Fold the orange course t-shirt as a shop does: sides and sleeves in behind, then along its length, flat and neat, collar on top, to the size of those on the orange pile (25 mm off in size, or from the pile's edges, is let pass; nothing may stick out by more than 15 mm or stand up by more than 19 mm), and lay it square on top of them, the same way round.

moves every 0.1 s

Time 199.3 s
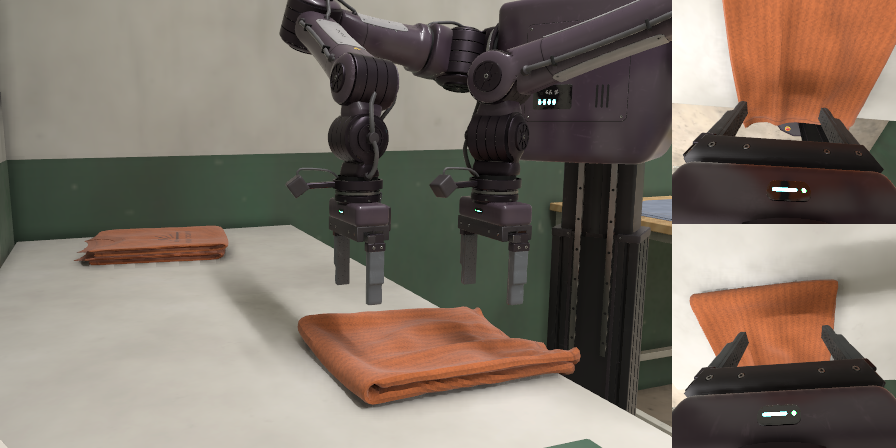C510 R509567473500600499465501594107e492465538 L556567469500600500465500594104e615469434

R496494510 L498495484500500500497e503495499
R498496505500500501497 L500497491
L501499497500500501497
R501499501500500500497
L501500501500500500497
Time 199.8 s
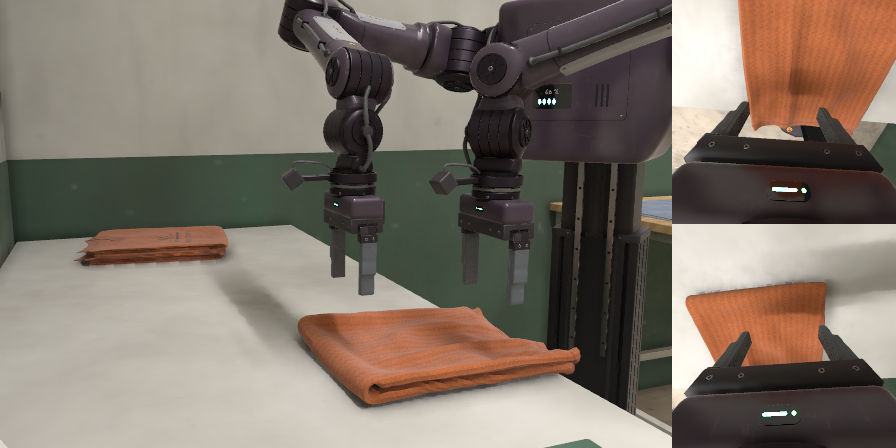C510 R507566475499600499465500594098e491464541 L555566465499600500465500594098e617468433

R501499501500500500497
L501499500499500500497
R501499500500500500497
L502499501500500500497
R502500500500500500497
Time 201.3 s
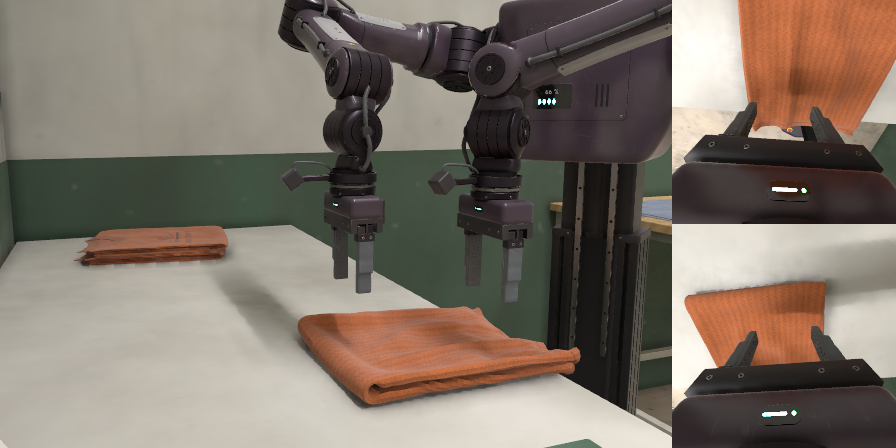C510 R507566476500600500465500594077e492464542 L555566465499600500466500594077e616468433

L503499501 B490518469
B487525457
L504498500500500500503 B484531447
R502499500500500500503 L502499500 B481536438
B480539431
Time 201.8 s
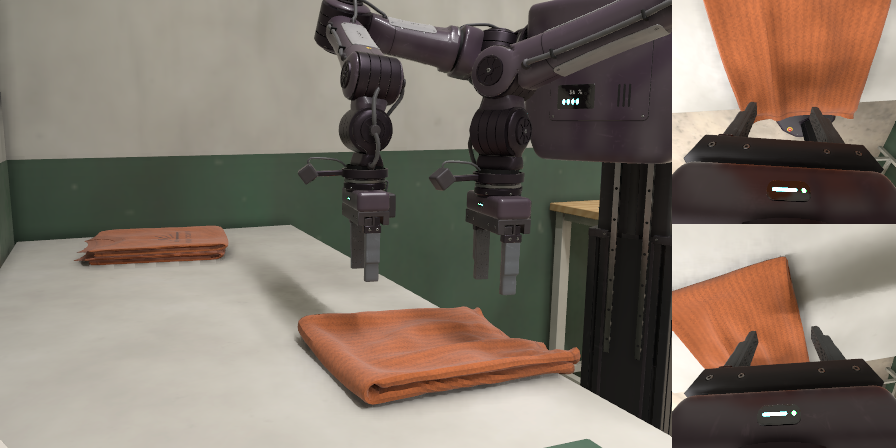C510 R514566494500600500482500598077e510464561 L559566475499600500483500598077e613468433

B479541427
L501500500500500500497 B479543426
R501499500500500500503 B479542428
R502499499500500501497 L501500499500500500497 B481540431
B482536437
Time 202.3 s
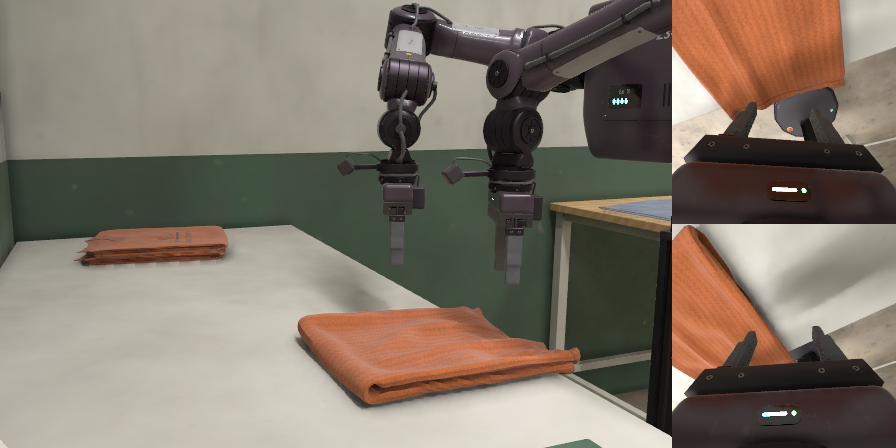C510 R529566519499600500510501599080e544464585 L567566488500600500510500599077e607468433

R500500500500500500497 B484531446
R500500500500500499497 B487524457
B491518468
L501499500500500500503 B494510481
hold
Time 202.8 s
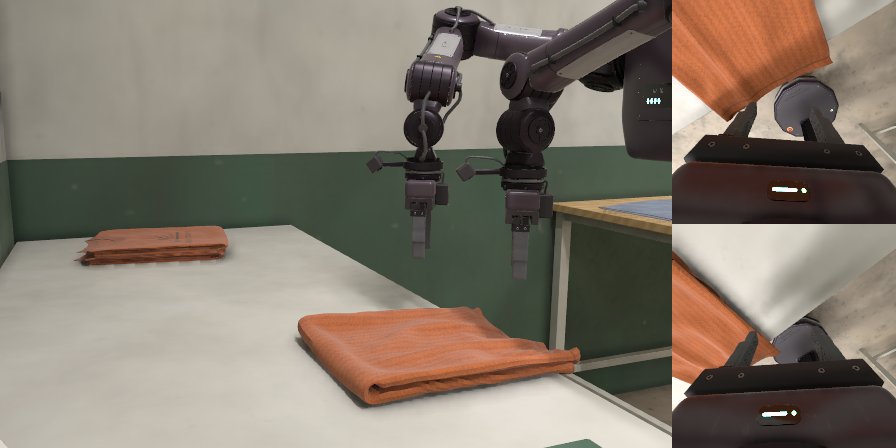C510 R540566530500600500525500597077e564464593 L573566494500600500525500597077e604468434

hold
R501499501500500500503
L501500500500500501497
hold
L502499499500500500497
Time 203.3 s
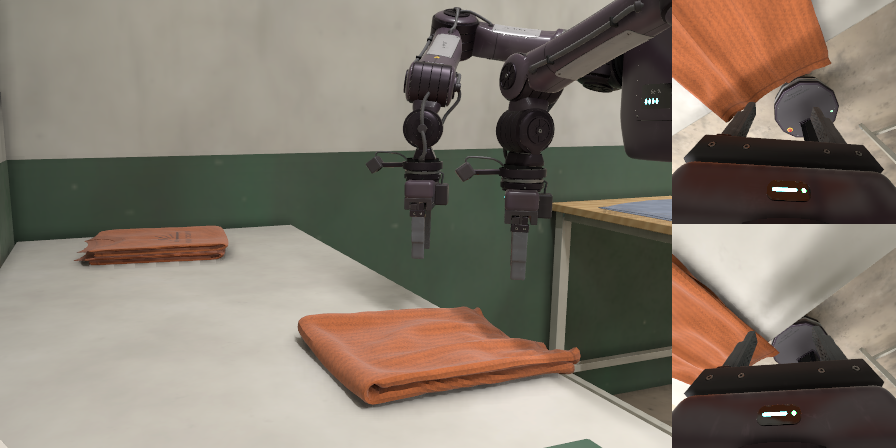C510 R540566531500600500525500597080e564464593 L573566495499600500525500597080e605468434

R501499500500500501497 L502499499500500500497
L501499500
R501500500500500500497
R502499499500500500497
R502499499
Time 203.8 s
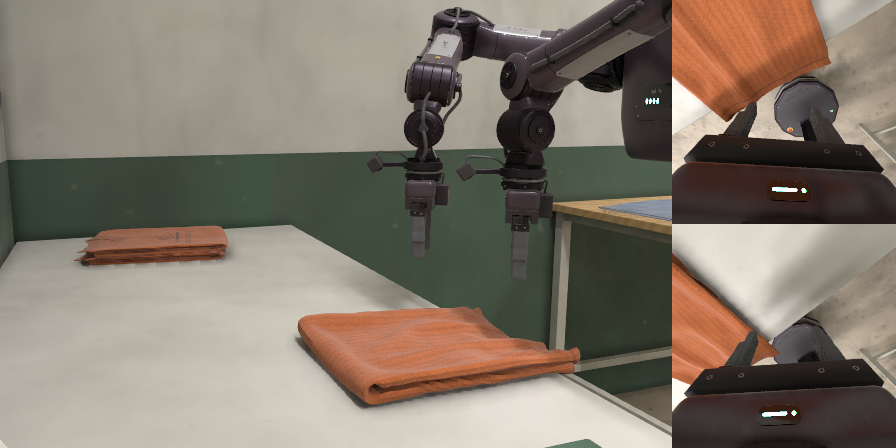C510 R540566531499600500525501597077e564464594 L573566495499600500525500597077e605468434

L502499499500500500503
L501500499500500500503
L501499500500500500503 B498500500
R501499500500500500503 L501499500500500500503 B490500500
L502499500500500500497 B477500500
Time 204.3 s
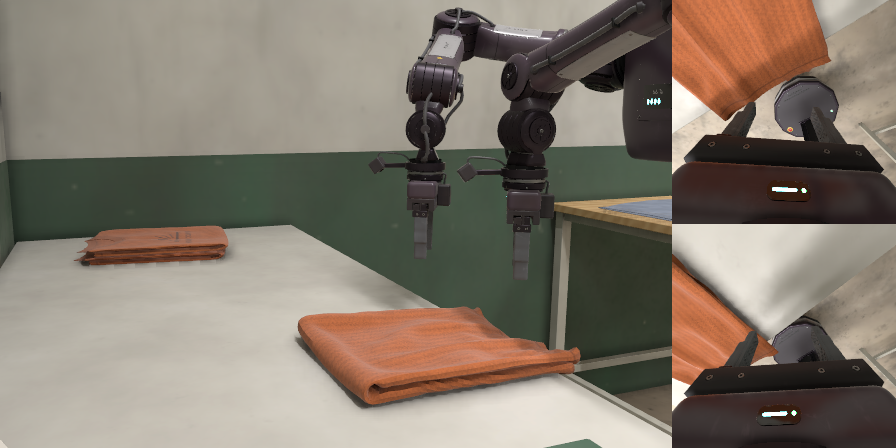C510 R542566531500600500525500597077e566464594 L574566495500600500525500597080e606468435

L505498500500500501500 B464501500
B453501499
R505497500500500501497 B445501499
B441501500
B442501500
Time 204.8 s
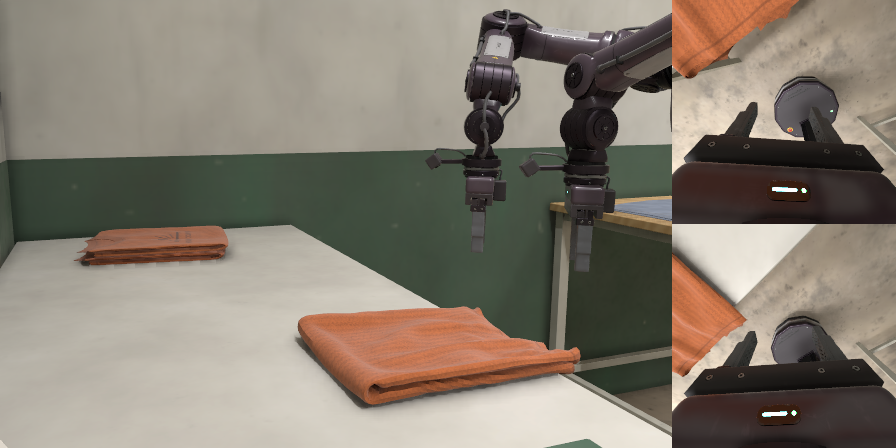C510 R570565541499600499525501597080e591464603 L603565505499600500525501597075e631468443

B446501500
B454501500
L499501499 B464501499
B477500499
B491500500
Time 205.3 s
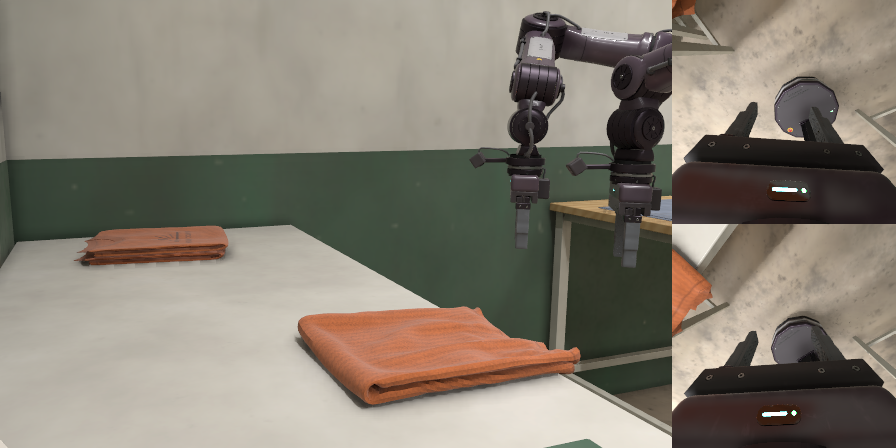C510 R589565548499600499525501597077e612464610 L622566512499600500526501597075e652468451

hold
R499501499500500500503
R502499499500500500500
hold
hold
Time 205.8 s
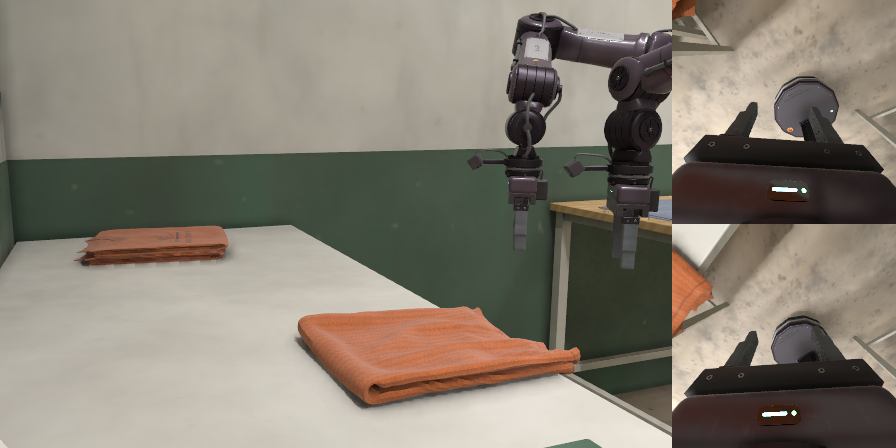C510 R588566547499600499525501597080e613464611 L621566511499600500525500597075e652468451

R502498500500500500503
R500500499500500500497
hold
R501500500500500500497
hold
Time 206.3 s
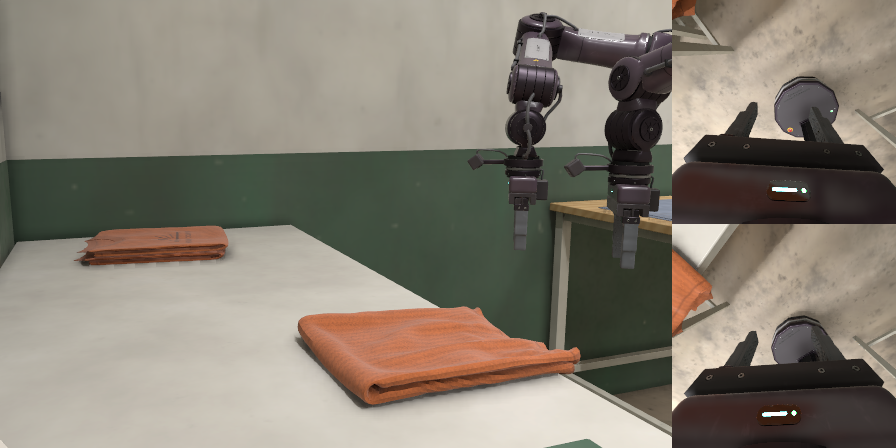C510 R588566548499600499525501597077e613464611 L621566511499600500525500597075e653468451

R502498500
hold
hold
R501499499500500500503
hold
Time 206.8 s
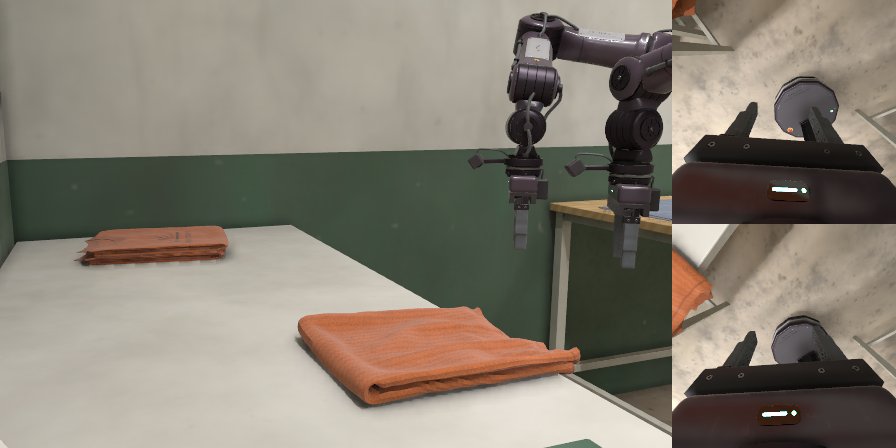C510 R588566547499600499525501597080e613464611 L621566511499600500525500597075e653468451

R501499500500500500497
hold
R502499500501500500497
hold
R500499499499501500513 L500499498500500500515
R497499495497503502500 L496499492498503502500
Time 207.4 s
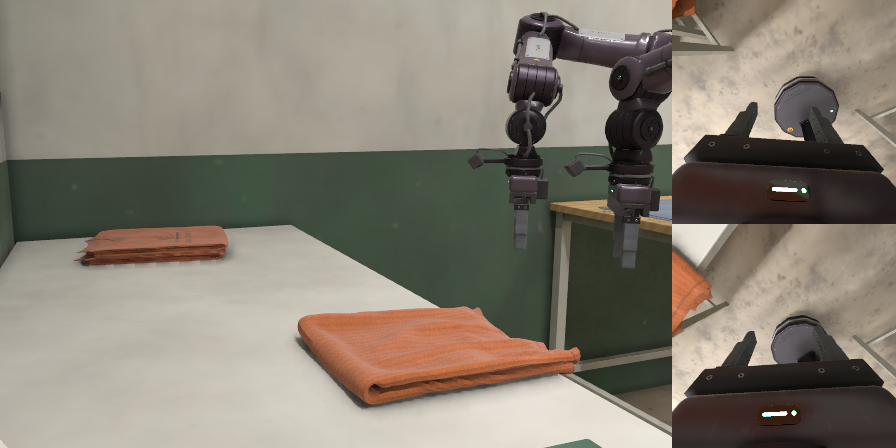C510 R588566548500600499526501597089e613464611 L621566511499600500526500597075e653468451

R495499491496506503500 L491500486496505503500
R493499489495508504500 L488500483495507503500
R492500487494508505500 L487499481494508504500
R492500487493509505500 L486499480494508505500
R491500487492510505500 L486500480494508505500
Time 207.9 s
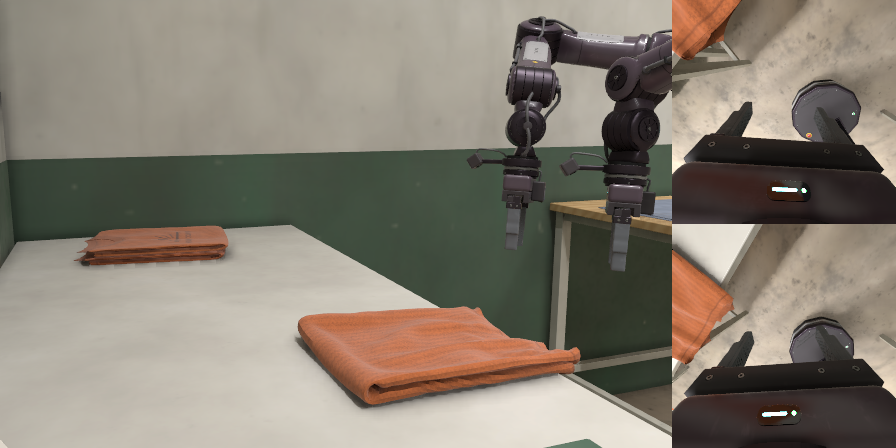C510 R583566542491599490539513591090e613467613 L614566502492599491538512592090e653465451

R490499486492510505500 L485500478493509505500
R491500486492510506500 L485500478493509505500e500493504
R491500486492511506500 L485500478492509505500
R491500485492511506500 L485500479492510505500
R491501485491512506500 L486500479492511506500
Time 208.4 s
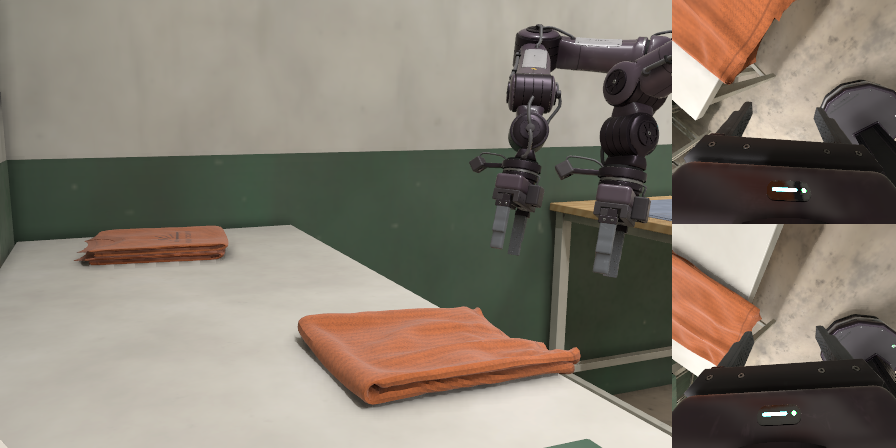C510 R578566534478595478554531578090e613471615 L605566490480596479551528581090e653462452

R492501486491512507500 L486500478492511506500
R493501487491512507500 L487500479492511506500
R493501487491512507500e499508499 L487501481492511506500
R495501487491512506500e498508497 L489501482492511506500
R496502487491512507500e498510496 L490501483492511506500
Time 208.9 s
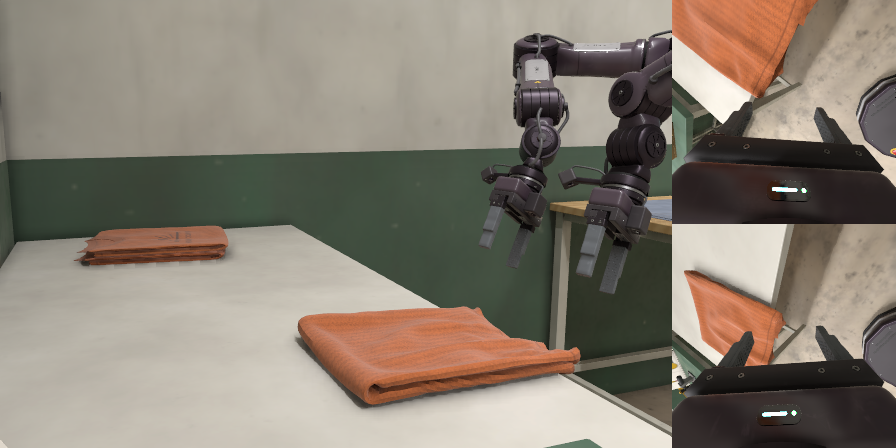C510 R573567527460587469565550557090e613475615 L597567479465589471563546563090e654460451

R496502488491510509500e498510496 L492502484492511506500e501504496
R497503489492508510500 L492502485492510507500e502509491
R498505489493507511500 L493503486492509509500e502514488
R498507490494506512500 L494504487492508512500e503517486
R498508490494506512500 L494507489493507513500e502520488
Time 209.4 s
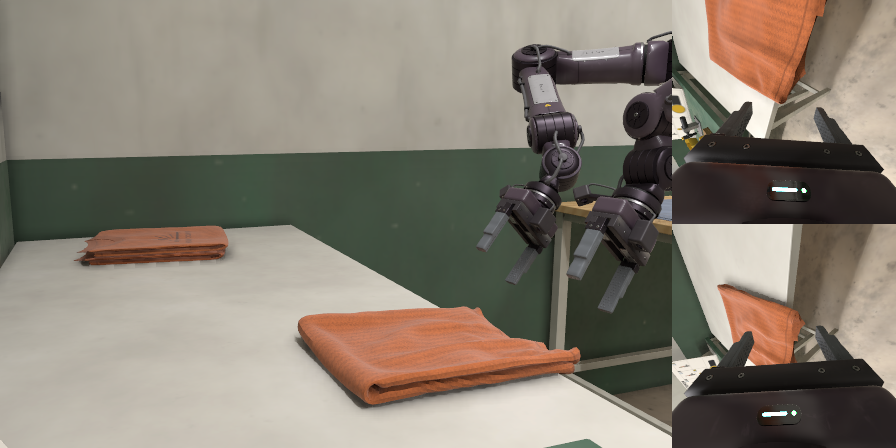C510 R571570521440572465561569538090e612481613 L592569471446577466564564542090e656465446

R498510491494506511500 L494510490493507513500e502520490
R499512492494505511500 L495512490494506513500e502521490
R499512493494505511500 L496513491494506513500e504520491
R499512493495505511500e496516479 L497514492494506512500e500517496
R500512493495504510500e498520479 L497514493494506512500e498513503
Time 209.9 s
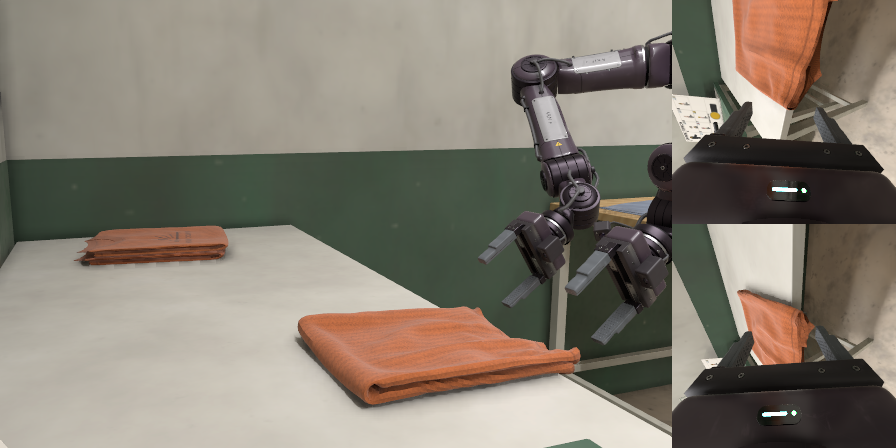C510 R569577516423554466549584524090e610488604 L589576466426557465551582526090e657475441

R501512495495504509500e499520478 L498514495495505511500e495512508
R501511496496504509500e499518476 L499514497496505510500e496511508
R501509496496503507500e500515478 L500512499497505508500e503517496
R501507497497503505500e501512483 L500509499497504506500e511525484
R502505497498502504500e501511485 L501506497497503505500e515530480
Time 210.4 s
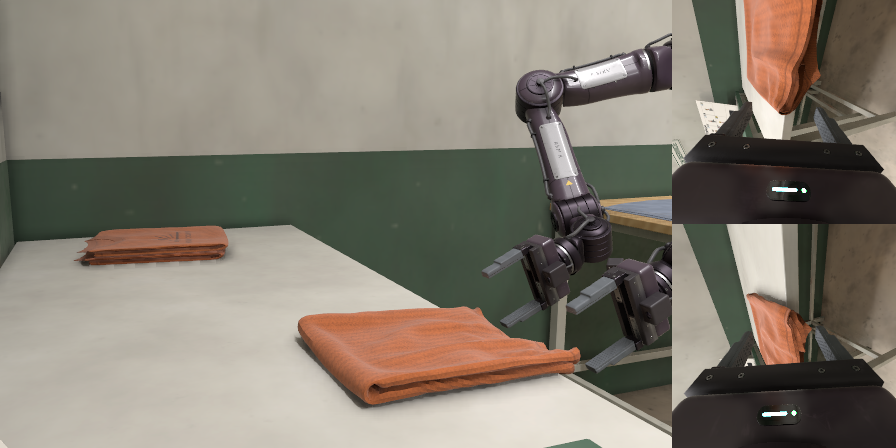C510 R569583514414541468538591515090e609497593 L587583465415541468538591515090e658485439

R502502497498501503500e501508490 L501502497498502504500e512523487
R501500500 L501499498
hold
hold
R498500500500500500520 L498500500500500501520
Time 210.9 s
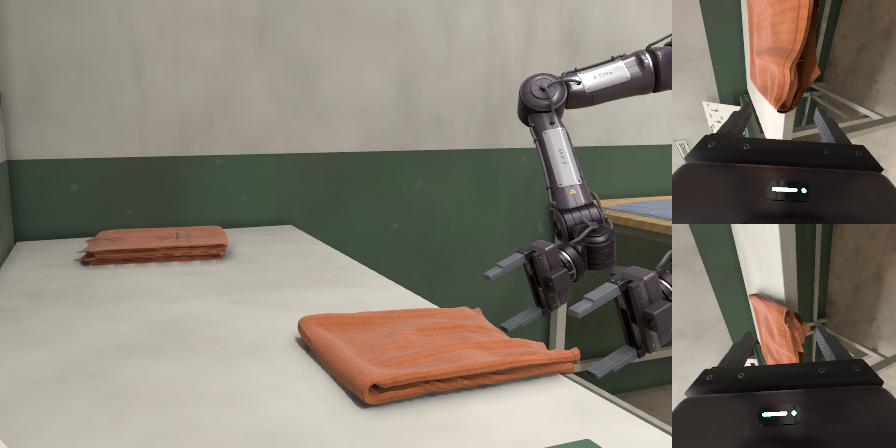C510 R569584514413538468536593513090e610498590 L587584464413538468536593513090e661490436

R496501499e502507504 L496501498
R494502500e503510506 L494502498
R492502500e503510505 L493502498
R491502498e503510504 L491502497
R489503498e504511503 L490503496e504511496
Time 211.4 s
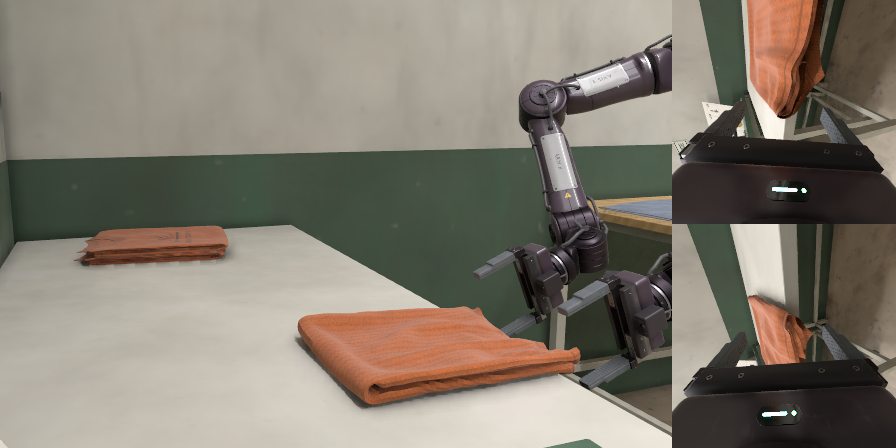C510 R565585513413538468536593513110e611502592 L583586462413537468535593513110e661492437

R489504497e505513503 L489504495e507514495
R489503496e504511501 L489504496e507515497
R489504496 L489504497e505515499
R489504495 L489504496e507515498
R490504496 L489504495e506513499
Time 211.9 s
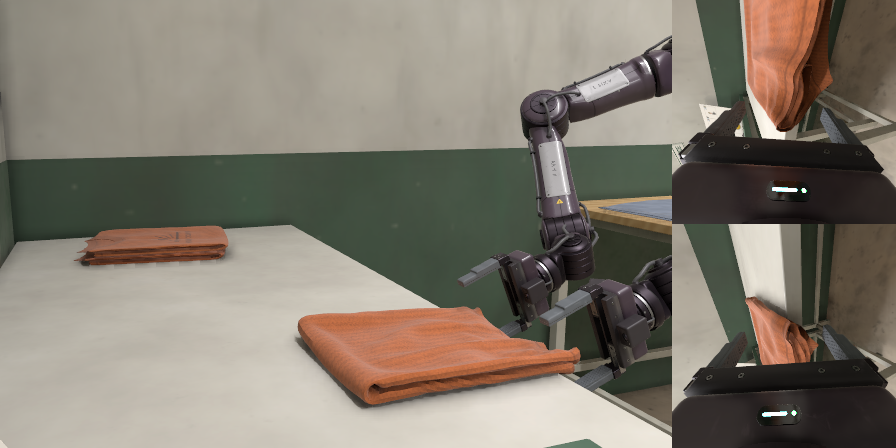C510 R558588511413538468536593513110e612507592 L576588460413537468535593513110e664499435

R490503496 L490504495e504511501
R491504497 L491503497e503510502
R492503497 L492502498500500500500e503509502
R494502498 L495503498e502509502
R496501498 L496501498e502508502
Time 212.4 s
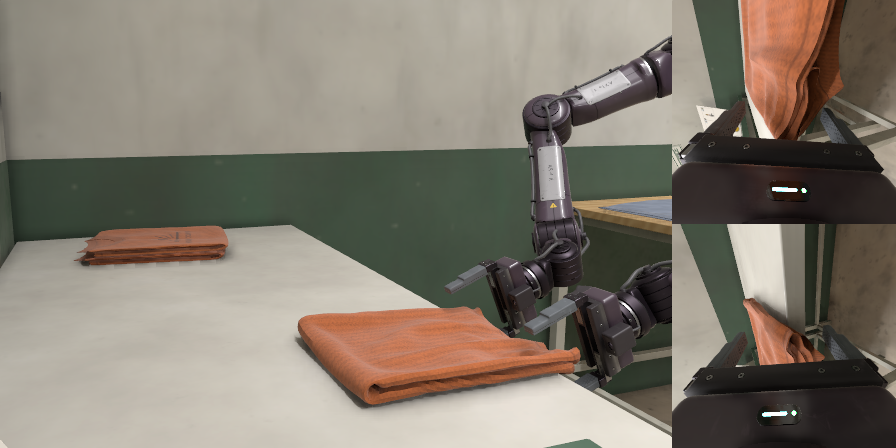C510 R553591509413538468536593513110e613509590 L571591458413537468535593513110e666504435

L498500499
R500499500
hold
hold
R501499501500500501496 L501499501500500500496
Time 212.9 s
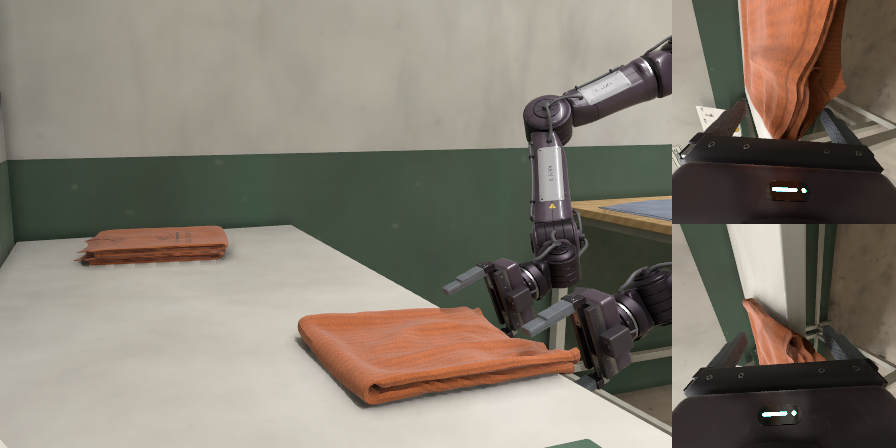C510 R552591508413538468536593513110e613509590 L570591457413537468535593513110e666505436

hold
R501499500500500500500
R501499500500500500496
R501499501500500500495 L501499500500500500495
hold
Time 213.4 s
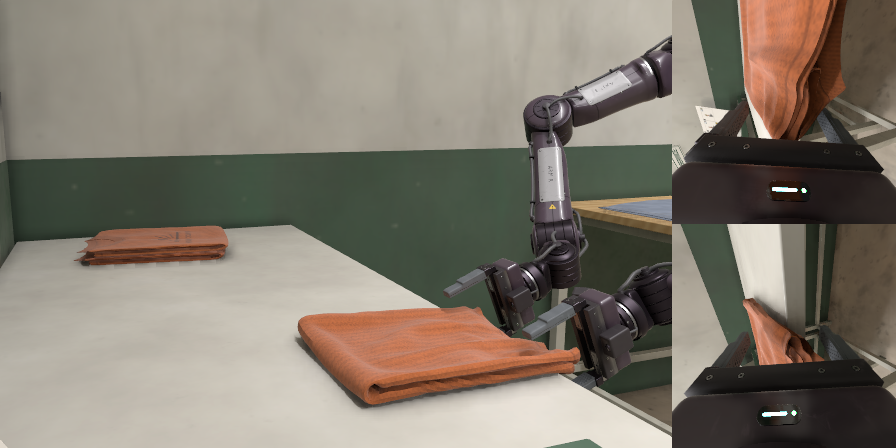C510 R552591508413538468535593513101e613509590 L570591458413538468535593513101e666505436

R501498500500500500496 L501499500500500500496
L502498500
R502498501500500500496 L502498501500500500496e503504499
R503498501 L502498501
R503498501500500500496 L503498501500500500496
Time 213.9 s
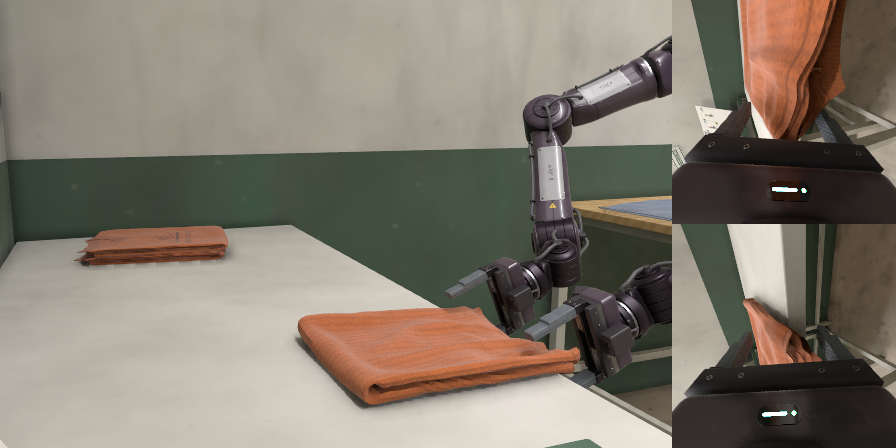C510 R553591508413538468536593513089e613509590 L571591458413538468536593513089e667506435

R503498501 L503498501
R503498501500500500496 L503498501500500501496
R503498501 L503498500
R502497501500500501496 L503497501500500500496e503504498
R503497501 L503498501
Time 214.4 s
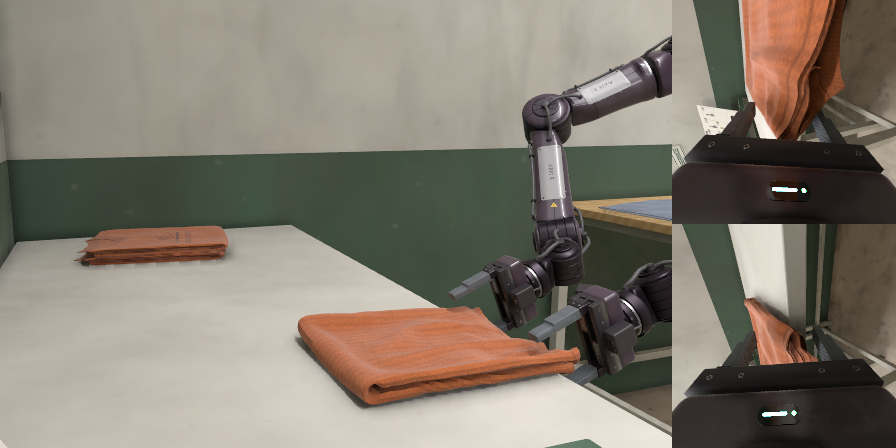C510 R553590509413537468535593513081e613508591 L572590458413538468535593513081e668506434

R503498501500500500496 L503498501500500500496
R503498501 L503498501
R503498501500500500496 L503498501500500500496
R503498501 L503498501
R503498501500500500496 L503497501500500500496
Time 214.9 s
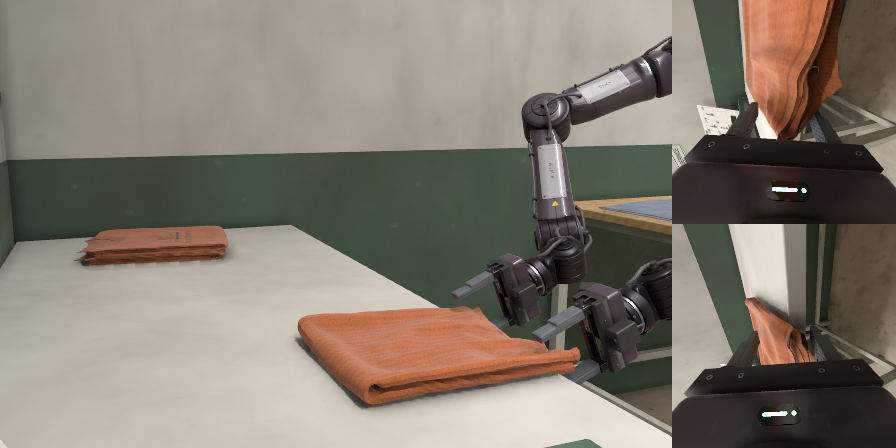C510 R555589509413538468535593513069e613508591 L573589459413538468536593513069e668505433

R504498501 L504498501
R504498501500500500496 L504498501500500501496
R503498501 L503498501
R503498502500500500496 L502497501500500500496
R503498502 L503497501
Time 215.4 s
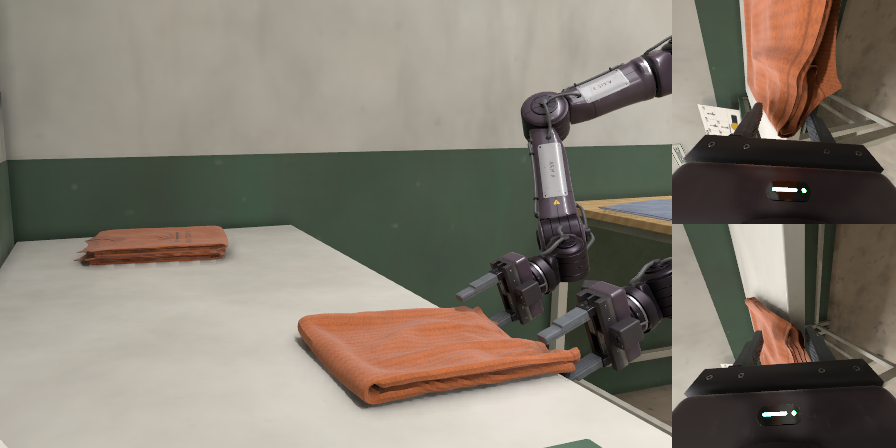C510 R556589510413538468536592513061e613507592 L574588459413538468535593513061e669505433

R503498501500500500496 L503498501500500500496
R503500501 L503500501
R503501501500500501496 L503502501500500500496e503507501
R503502501 L503502501e503509501
R502501501500500500496 L503501500500500500496e503507500
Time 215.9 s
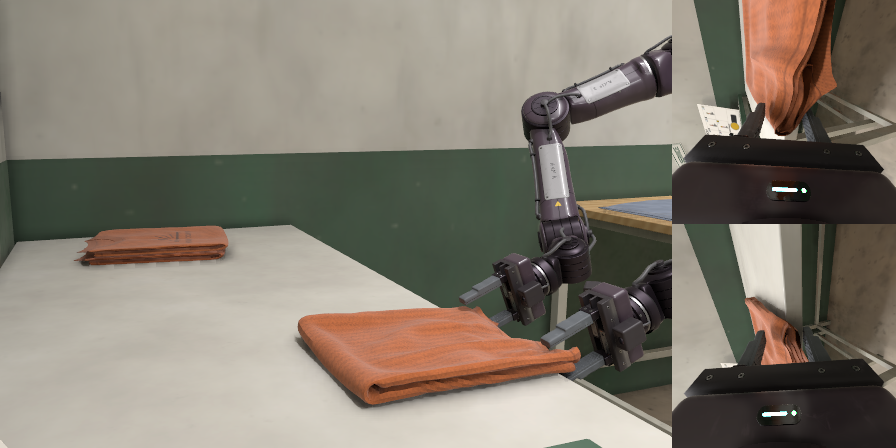C510 R557589510413537468535593513049e613507592 L576589459413538468535593513049e670506432

R502500500 Le502505500
R501499500500500500496 L501499501500500500496
hold
R501500501500500500496 L501500501500500500496
hold
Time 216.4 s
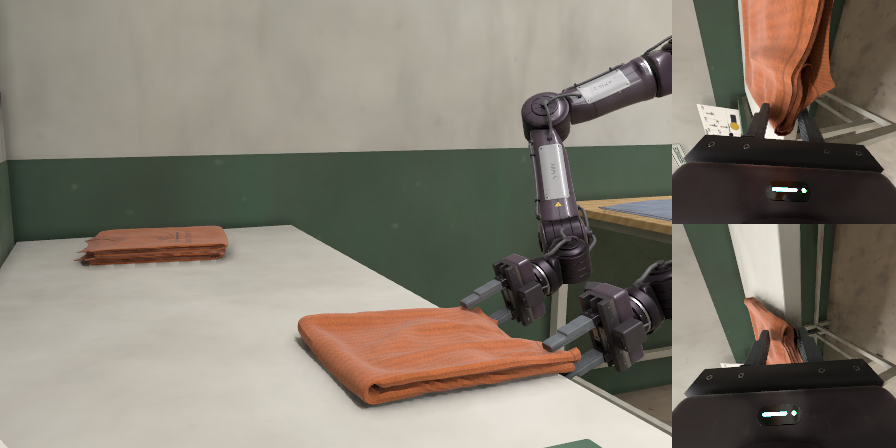C510 R557589510413538468535593513041e613507592 L576590459413538468536592513041e670507432

R501499500500500500496 L501499500500500501496
hold
R501499500500500500496 L501499500499500500496
hold
R501499501500500500496 L501499501500500500496
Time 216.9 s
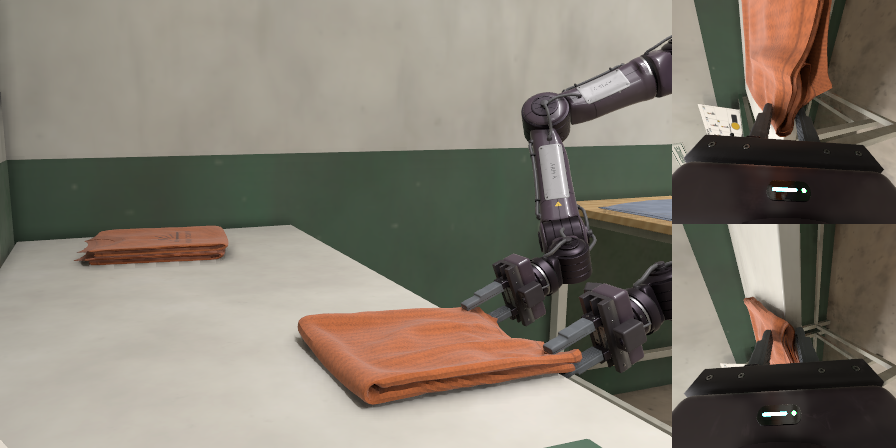C510 R557589510413538468536593513029e613508592 L576590459413537468535593513029e670507433

hold
R501499500500500500496 L501499500500500500496
hold
R501499500500500501496 L501499500500500500496
hold
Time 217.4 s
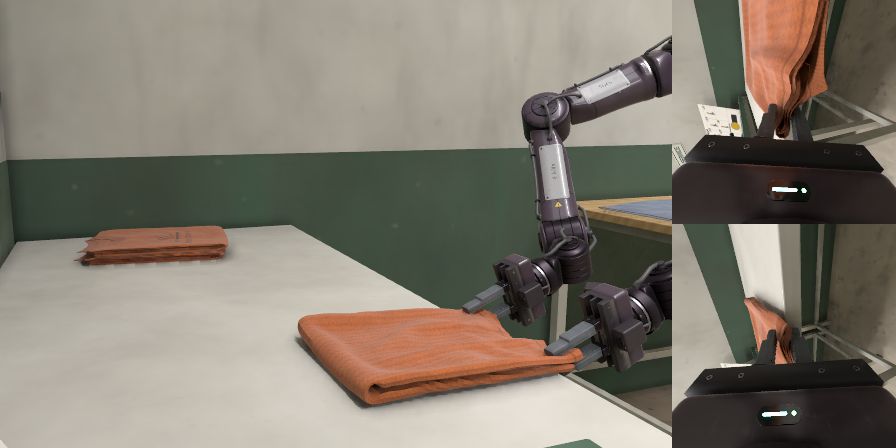C510 R557589510413538468535593513021e613508592 L576589459413538468535593513021e670507432

R501499501500500500496 L501499501500500500496
hold
R501499501500500500496 L501499500500500500496
hold
R501500500500500500496 L501500500500500500496
